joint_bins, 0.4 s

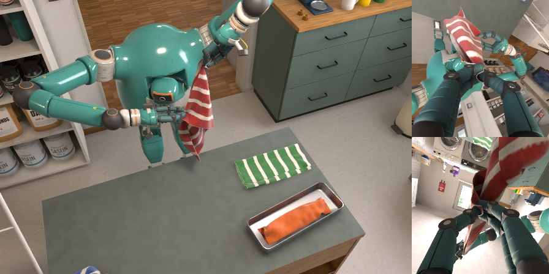R joints 95 81 -81 123 7 24 -23, 390 -19 1191, 7 98 -17, -92 0 -39, 0, tips 0 -7 146, 12 4 147, -12 3 147. L joints 148 54 -109 59 -11 104 -29, 391 81 1396, -22 -51 -83, 34 -84 42, 0, tips 0 4 145, 12 -2 147, -12 -3 146. Torso joints 483. Base. Camera 1264 -240 2101, -62 22 -76, 34 94 -1

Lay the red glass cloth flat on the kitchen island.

197 147 77 144 85 120 191 1 128 128 128 128 128 128 128 128 128 145 150 119 165 118 102 161 0 128 128 128 128 128 128 128 128 128 128 128 128 128
